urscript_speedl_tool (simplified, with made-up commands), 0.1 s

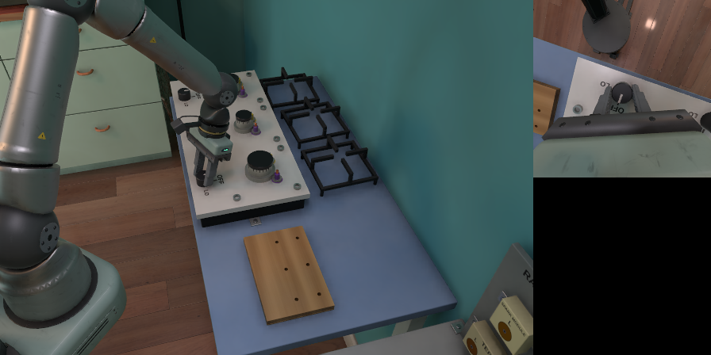R -153 772 810, -23 95 -19, -62 0 79, 35. Base. Camera 854, 0 69 72, 100 0 0

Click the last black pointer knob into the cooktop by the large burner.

speedl(in_tool([-0.001, 0.000, -0.004, 0.00, 0.00, 0.00]), a=5)
rq_move(146)
set_base([0.000, 0.000, 0.00])
